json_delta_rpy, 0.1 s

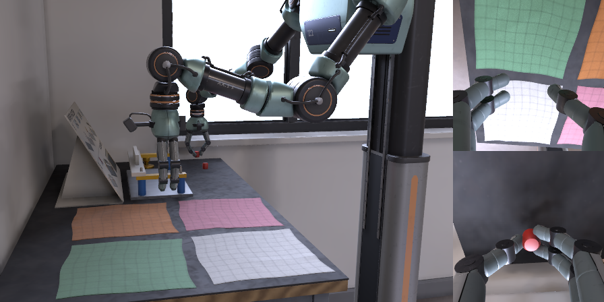R 347 -693 42, -1 0 -100, 100 -1 -1, 8, tips 0 -13 145, 12 14 146, -12 12 146. L 566 236 177, 1 0 -100, 5 -100 0, 45, tips 0 32 145, 12 -31 147, -12 -30 146. Base. Camera 656 1197 426, -22 -96 -19, -98 22 1

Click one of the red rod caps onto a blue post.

{"right": {"position": {"x": 7.0, "y": 8.0, "z": 11.5}, "grip": 0.00}, "left": {"position": {"x": -0.3, "y": -0.2, "z": 0.2}}}
